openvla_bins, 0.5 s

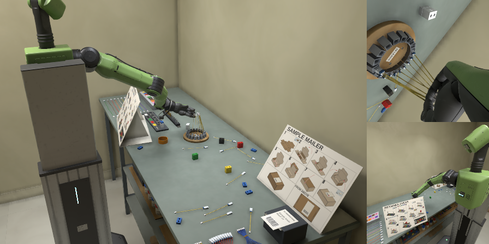R 69 -31 1950, 82 38 -43, 48 -4 88, 0, tips 17 39 106, 19 51 108, 7 43 70, -10 41 62. Base. Camera 913, -1 -91 -41

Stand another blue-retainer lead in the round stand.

126 132 134 128 126 133 0 128 128 128 128 128 128 128 128 128 128 128 128 128 128 128
